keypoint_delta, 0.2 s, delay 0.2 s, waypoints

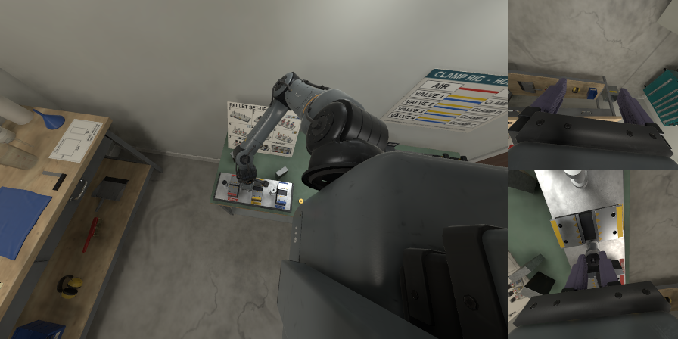R -29 877 248, 0 100 0, -16 0 -99, 24. L -247 693 -442, -39 91 -15, -3 -18 -98, 94. Base. Head -80 69. Camera 998, 0 93 36, 100 0 0

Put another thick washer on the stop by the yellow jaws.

R499502500504501509500501491 L499500499502501502503499502 B500500500 E502500
